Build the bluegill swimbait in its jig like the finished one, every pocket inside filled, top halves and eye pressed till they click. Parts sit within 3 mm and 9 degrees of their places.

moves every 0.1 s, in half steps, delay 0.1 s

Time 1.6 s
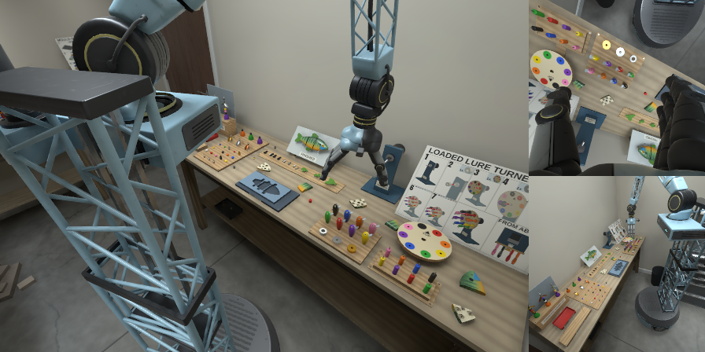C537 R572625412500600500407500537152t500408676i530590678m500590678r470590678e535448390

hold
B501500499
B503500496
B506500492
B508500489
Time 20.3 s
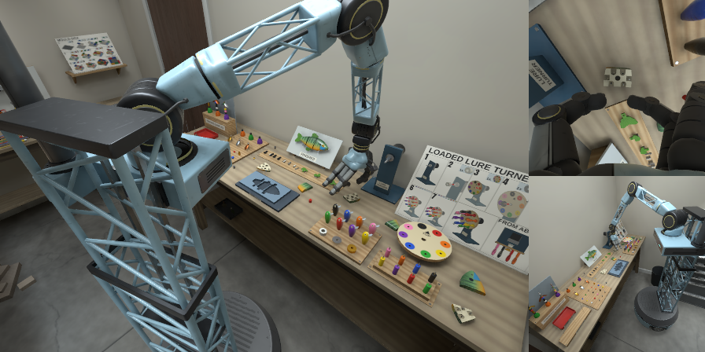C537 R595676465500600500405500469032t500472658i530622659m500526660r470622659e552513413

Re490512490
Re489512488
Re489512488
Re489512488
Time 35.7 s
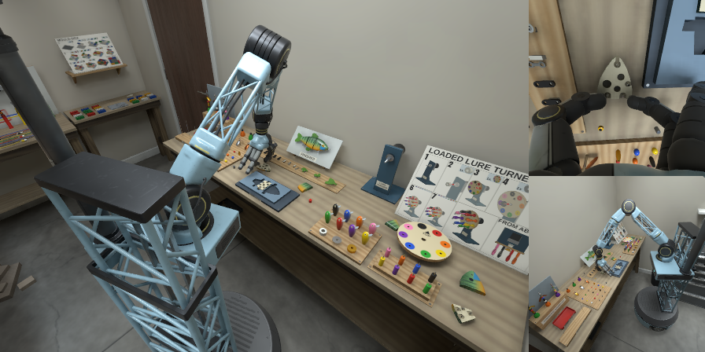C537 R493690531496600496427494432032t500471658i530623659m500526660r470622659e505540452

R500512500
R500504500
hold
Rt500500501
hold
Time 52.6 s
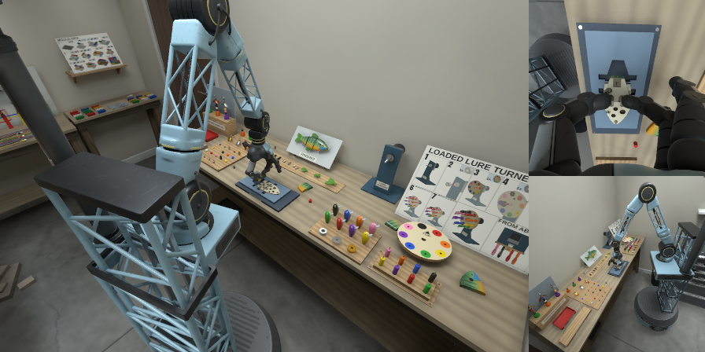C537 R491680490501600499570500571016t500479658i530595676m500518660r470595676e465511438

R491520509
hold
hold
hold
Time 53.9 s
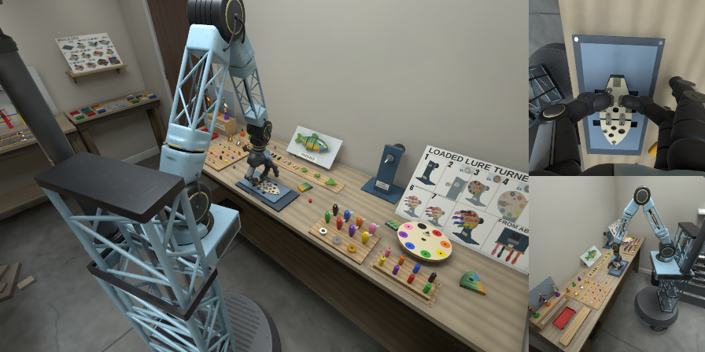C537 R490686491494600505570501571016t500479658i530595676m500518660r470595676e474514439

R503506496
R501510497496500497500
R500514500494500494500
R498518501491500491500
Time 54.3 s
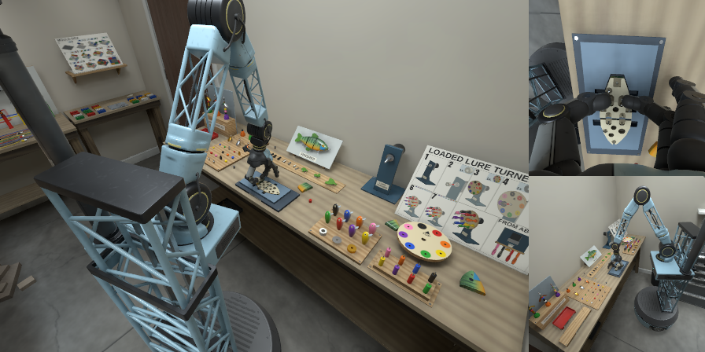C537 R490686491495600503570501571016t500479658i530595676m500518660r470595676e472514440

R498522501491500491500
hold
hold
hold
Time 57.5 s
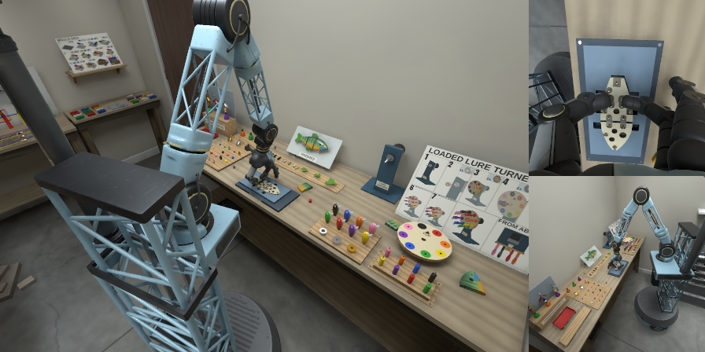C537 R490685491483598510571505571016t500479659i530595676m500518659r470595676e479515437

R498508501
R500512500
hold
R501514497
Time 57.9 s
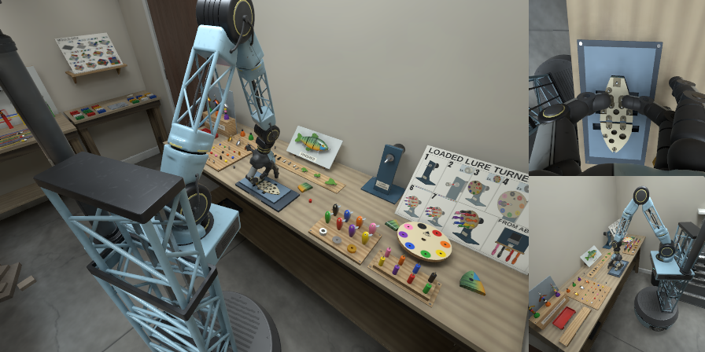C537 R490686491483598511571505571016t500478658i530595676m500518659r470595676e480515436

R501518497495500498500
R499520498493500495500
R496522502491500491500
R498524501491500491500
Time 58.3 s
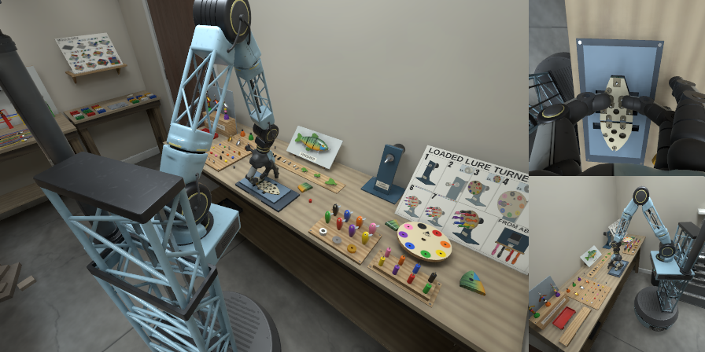C537 R490686491486599508571505571016t500478658i530595676m500518658r470595676e476515439

R498524501
hold
hold
R499514498
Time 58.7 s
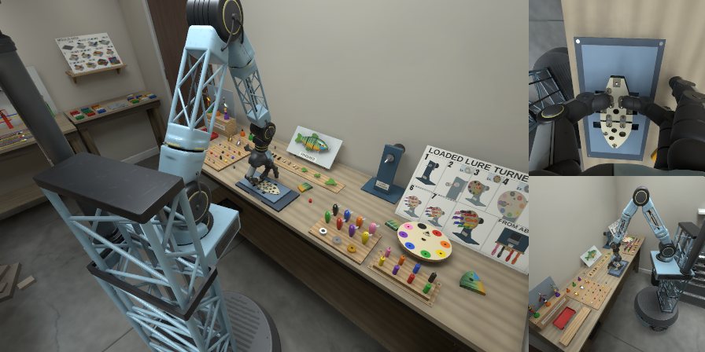C537 R490686491489599505571505570016t500478657i530595676m500518658r470595676e472515442

R499506498
R499500498
R499496498
R500496500
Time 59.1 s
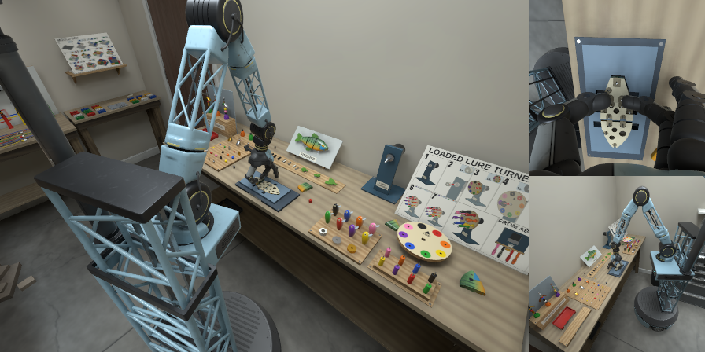C537 R490686491488599505571505570016t500478659i530595676m500518659r470595676e472515441

hold
hold
hold
R500502500507502508500e518502492
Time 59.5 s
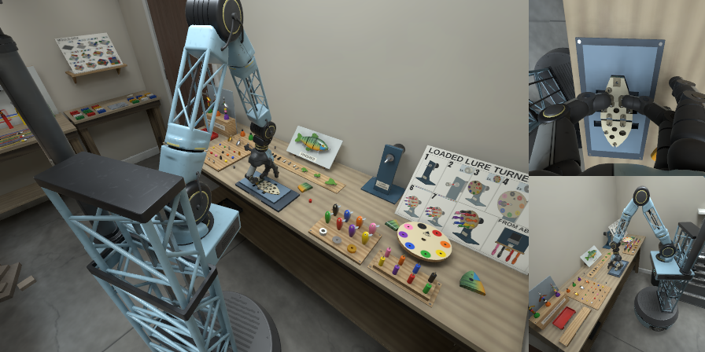C537 R490685491488599505571505570016t500479659i530595676m500518660r470595676e472514441

R500506500512502514500
R502508499511500512500e539506488
R502508499e520504498
Re506504503
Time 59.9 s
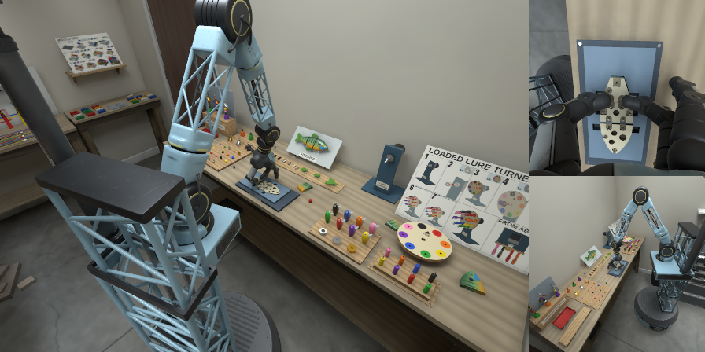C537 R490686491481598511571506571016t500479659i530595676m500518660r470595676e478515439

R500504500
R504502498
R503502496
R503500496
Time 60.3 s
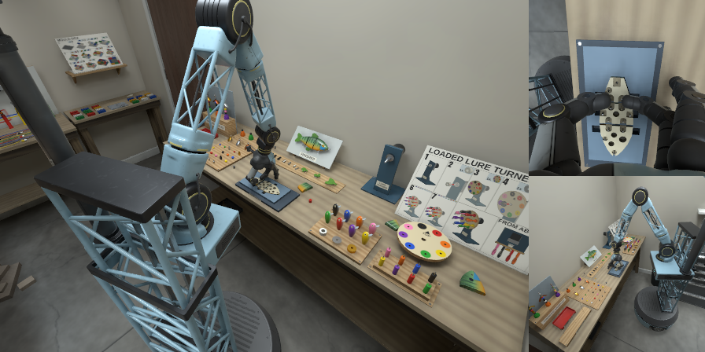C537 R490687491481598511571506571016t500479659i530595676m500518660r470595676e479516439

R502500499499502498500
R500502500495502496500
R498506501492500493500
R496506502491500491500m500484492r500499500
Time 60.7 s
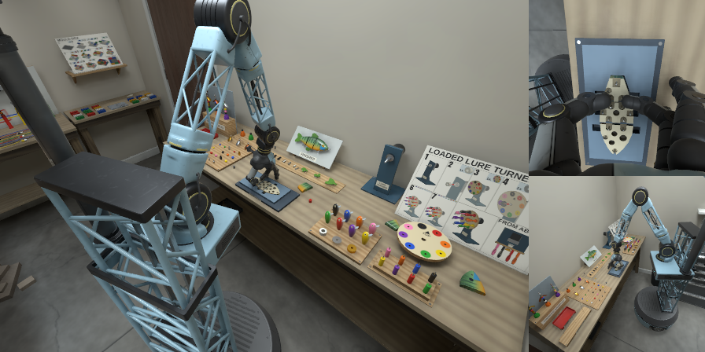C537 R490687491484598508571506570016t500479659i530595676m500518660r470595676e476516441

R496506502492500490500
hold
hold
R500500500
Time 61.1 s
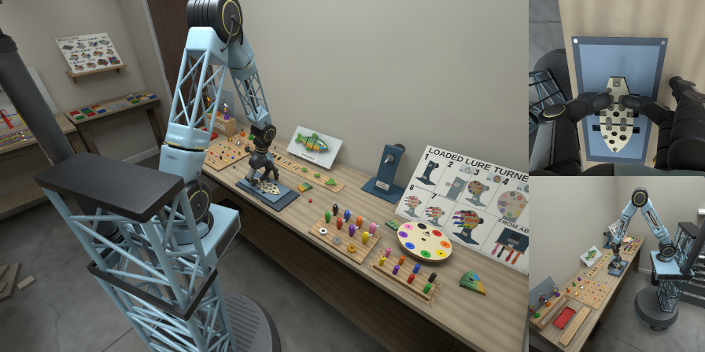C537 R490688491488599505571505570016t500479659i530595676m500518660r470594676e471516444

hold
hold
hold
Rt500507496m500488493
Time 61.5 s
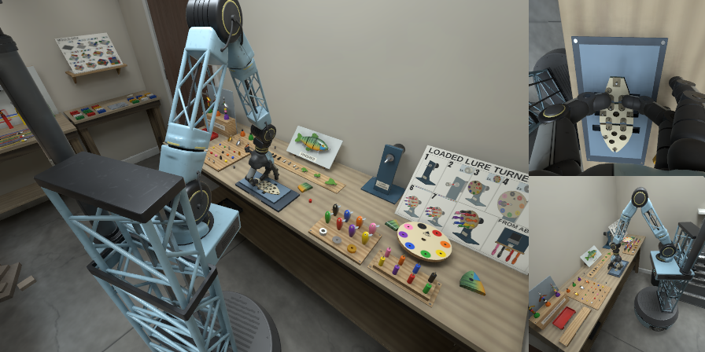C537 R490688491488599505571505570015t500479659i530595676m500518660r470594676e471516444

Rt500502499m500496498
Rt500499500m500501500
hold
Rt500498500
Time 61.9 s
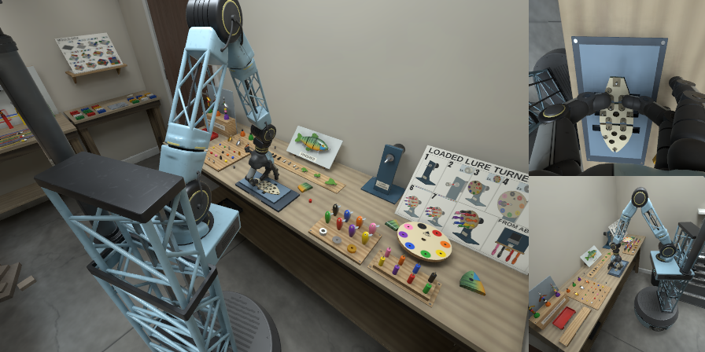C537 R490688491488599505571505570016t500478659i530595676m500518660r470594676e471516444

Rt500498500i500505497m500502500r500506498
Rt500496500i500516491m500504500r500515492
Rt500497500i500517491r500517491
Rt500499499i500516490r500516490
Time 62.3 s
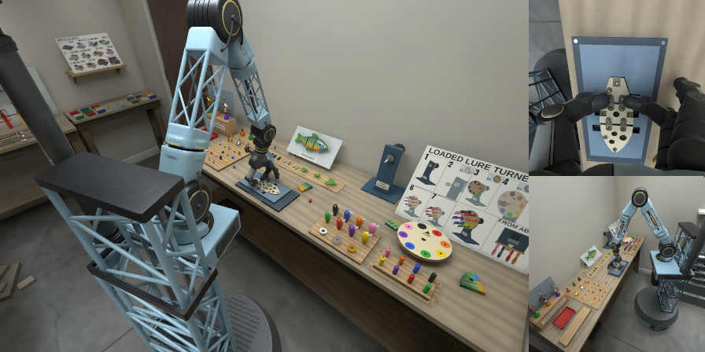C537 R490688491488599505571505570023t500475659i530608669m500521660r470607670e471516444

Ri500514489r500514490
R503496501i500511491r500512491
R512478509500494500500i500508494r500509493
R527460519499484498500i500504497
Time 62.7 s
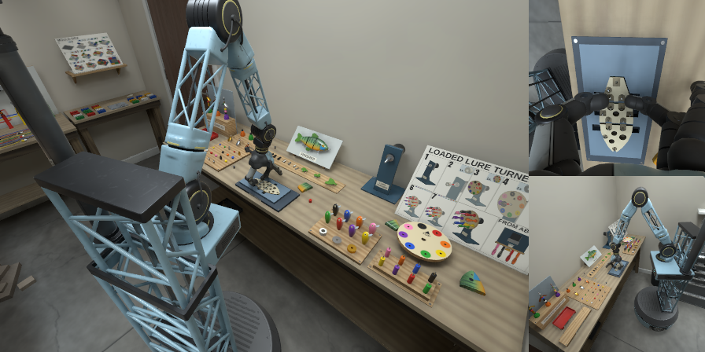C537 R491687492488599505570505571023t500475658i530623658m500522660r470623658e471515443

R554452539498464496500
R577456556498446496500
R591464566500432496500i500502498
R594470567501422493500
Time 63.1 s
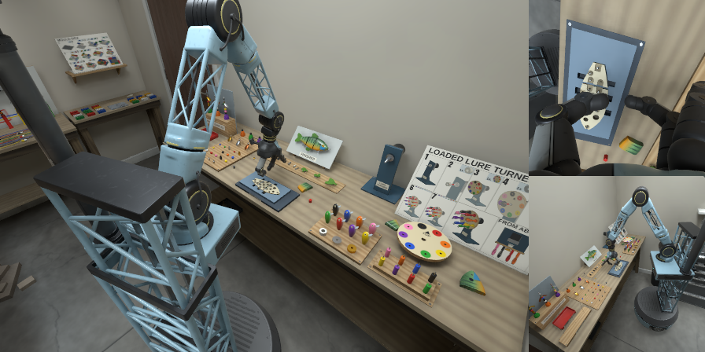C537 R504678502489599500543504590023t500475658i530622660m500522660r470624657e474516443

R591474566502416492500i500504496
R591478566502414492500
R591482566503414494500
R591484566504416495500i500504496
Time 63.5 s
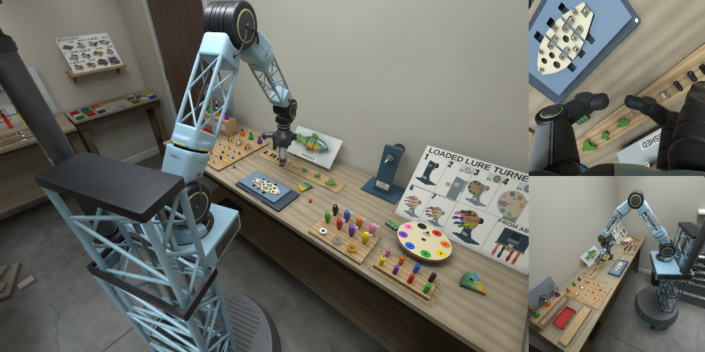C537 R523673515495600497484502599024t500475658i530622659m500522660r470624657e483522447

R593486565506420494500
R594488567506424494500
R587490562507436496500
R574494551505452497500
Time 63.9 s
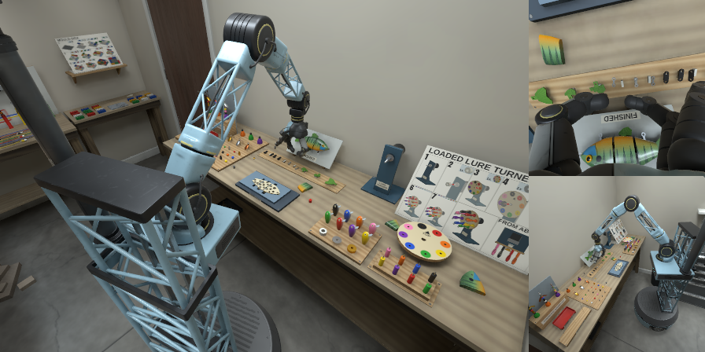C537 R541670528499600498436501577024t500475658i530622659m500522660r470624657e496531449

R546496529504474498500
hold
hold
hold
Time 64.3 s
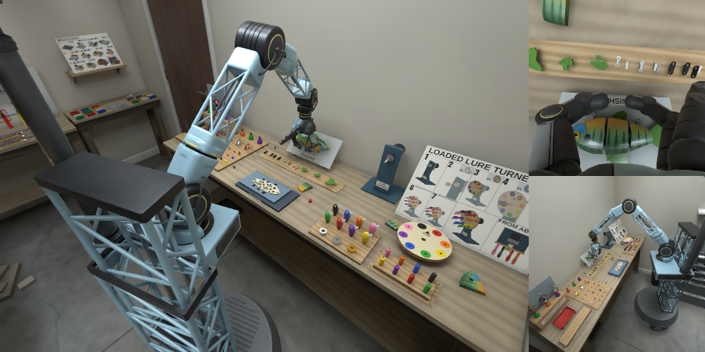C537 R547669532500600500428500569024t500475658i530622659m500522660r470624657e500534450

hold
R494502494500480500500t500499500m500501500
R487504489500458500500
R484516484500436500500
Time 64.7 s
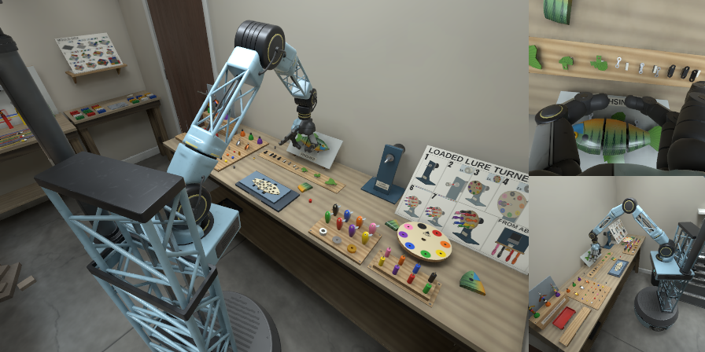C537 R546670531500600500419500559025t500475658i530622659m500523660r470624657e501534448

R484530484500422500500
R484538484500414500500
R484540484501412502500
R484538484501412502500
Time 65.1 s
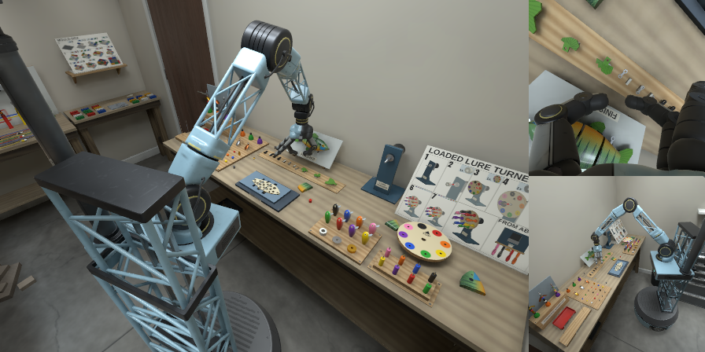C537 R543677528500600500400500505025t500475658i530622659m500523660r470624657e507535445

R483542482501414502500
R483544482500418500500
R482544480500426500500
R489530488500454500500
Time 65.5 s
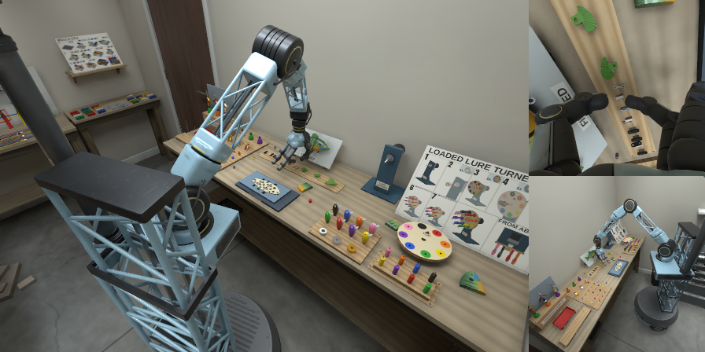C537 R540686524500600499414500450025t500475658i530622659m500523660r470624657e514539442

hold
hold
hold
R500500500500500500500
R500510500
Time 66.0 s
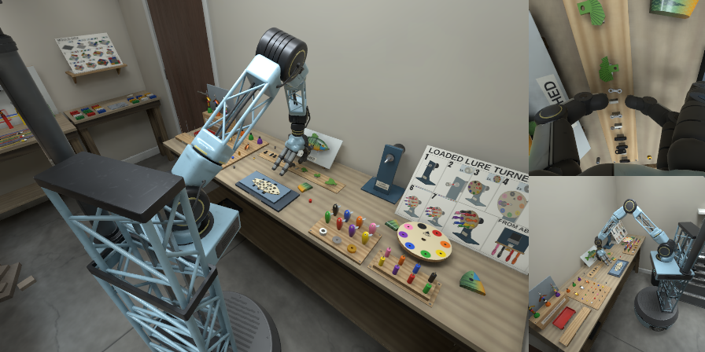C537 R539687523500600500418500443025t500475658i530622659m500523660r470624657e515540441

R501530502
R504540503
R501532502
R500514500
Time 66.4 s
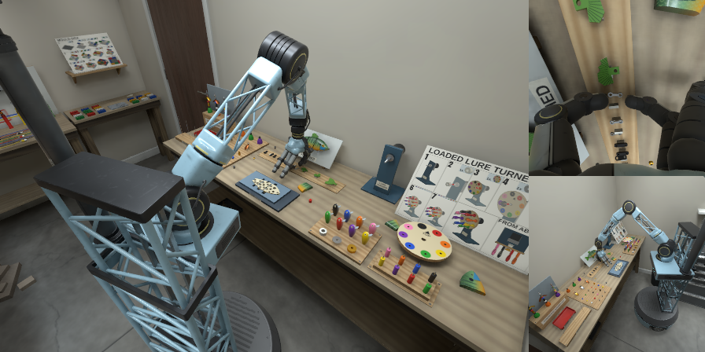C537 R540693524500600499418500443025t500475658i530622659m500523660r470624657e517544444

hold
hold
R500502500t500502500i500503497m500498500
Rt500505500m500495500
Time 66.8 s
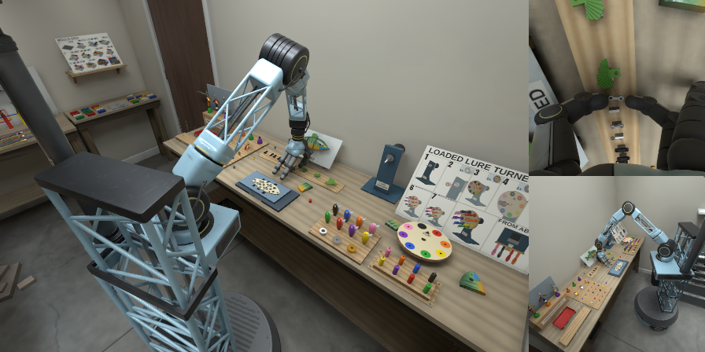C537 R539694524500600500418500443025t500475658i530622660m500523660r470624657e517544444

hold
Rt500504500m500495500
Rt500499500i500503497m500499500
Rt500500499i500501499m500497498r500498502
Ri500499501r500496504
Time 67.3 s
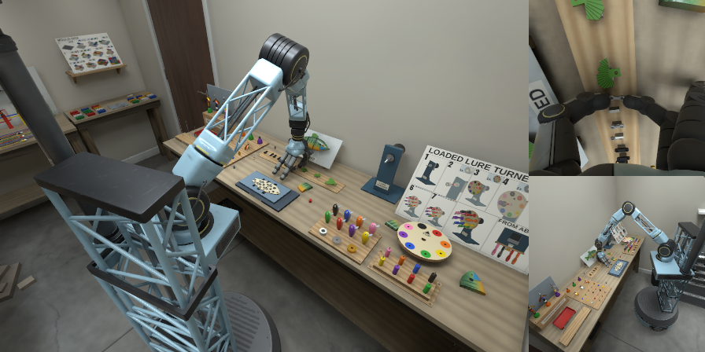C537 R539694524500600500418500443019t500478658i530621661m500520660r470624657e517544444

Rt500502499i500498501m500497499r500494505
Ri500498501
Ri500498501r500496503
Ri500494504r500496503
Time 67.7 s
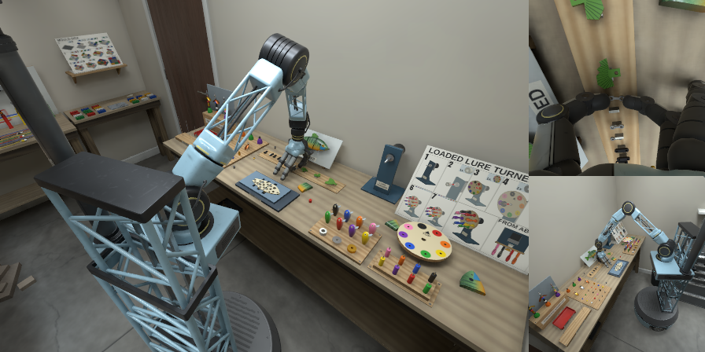C537 R539694524500600500418500443019t500477657i530617663m500519660r470618662e517544444

Ri500494505r500495503
R497494499
R493482499i500497502r500496503
R481476495500498500500i500500499r500497502
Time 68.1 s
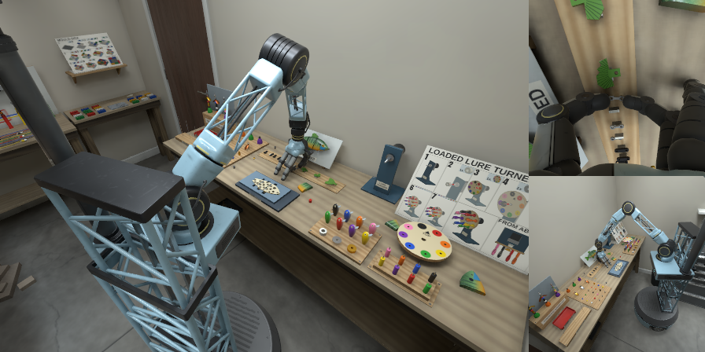C537 R539693524500600500418500443019t500477658i530612667m500519660r470613666e516543443

R462480489500494500500
R460488490500492500500i500499500
R475494496
hold
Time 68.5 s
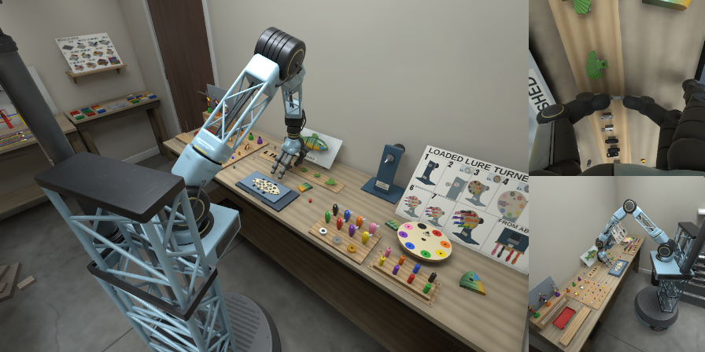C537 R533690522501600500420500440019t500477658i530611667m500519660r470610668e513539442

hold
hold
R481482486
R456466470500498500500
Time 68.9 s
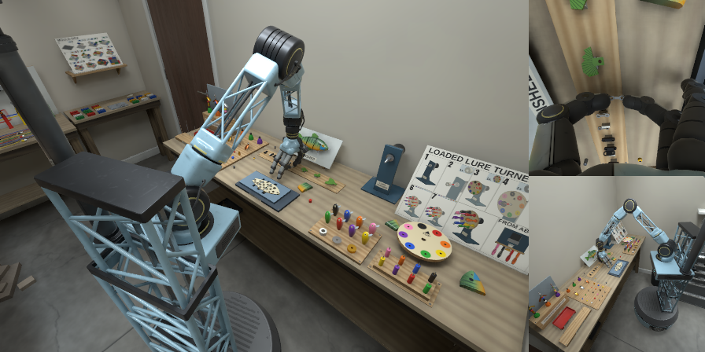C537 R532690522500600500420500440019t500477658i530610668m500519660r470610668e513538441

R427458451500496500500e450440471
R412468439498494501500
R400478432496494500500
R396482427496494500500
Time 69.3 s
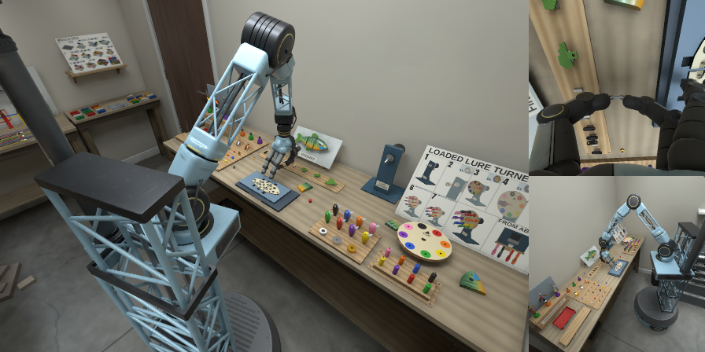C537 R517683512501600500422500437019t500477658i530610668m500519660r470610668e502526435

R393490427497494499500
R396496427496492500500
R403504432496494500500
R414512440496496500500
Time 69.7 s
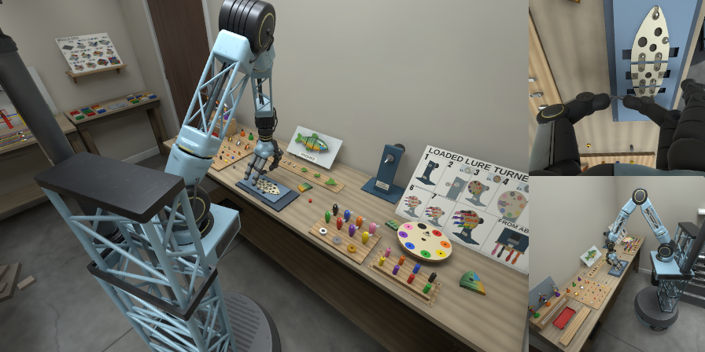C537 R496681497502600498425500434019t500477658i530610668m500519660r470610668e489517432

R434522454498496501500
R456528470
R481520486
R493510495
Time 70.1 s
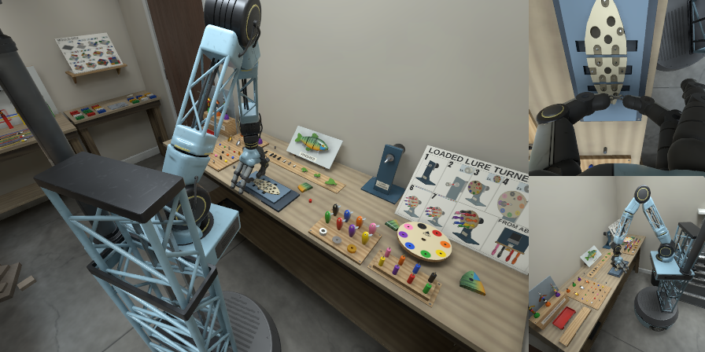C537 R484685489502600497426500432019t500477658i530610668m500519660r470610668e485516434

R500500500
hold
hold
R501502502t500501500i500501500r500501499
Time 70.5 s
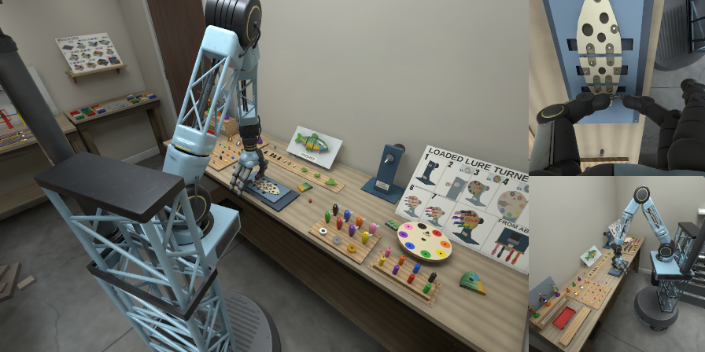C537 R484686489502600497426499432019t500477658i530610668m500519660r470610668e485516434

Ri500503499r500502499
R501504502i500504498m500498499r500504498
R499506503i500504497r500504497
R497506504i500503497r500504497
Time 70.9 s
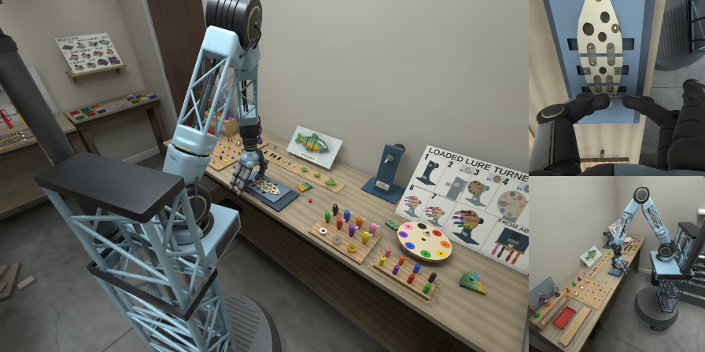C537 R484686489502600497426499432019t500477658i530614666m500519660r470614666e485516435

R496508502i500503497m500499500
R498508501i500503498r500503498
R500508500t500501500i500503498r500503498
hold
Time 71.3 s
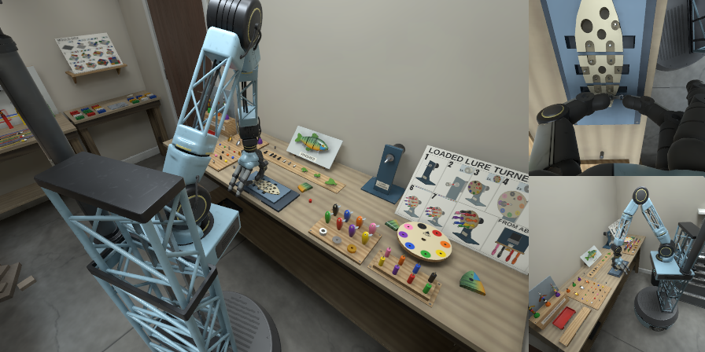C537 R484688489502600497426499432018t500477658i530618663m500519660r470617663e486517436

Ri500501499
Ri500501499r500501499
hold
Ri500501499
hold
